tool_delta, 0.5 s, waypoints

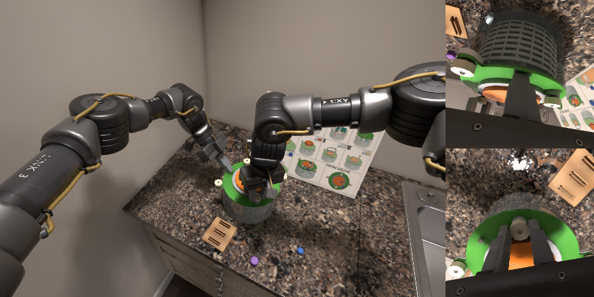R 103 535 359, 0 100 0, -96 0 -28, 24. L 20 550 477, 56 76 -32, 50 0 86, 0. Base. Camera 675, 0 69 72, 100 0 0

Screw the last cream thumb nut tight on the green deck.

R499500500500500514512 L501500502500500500501 B500500500
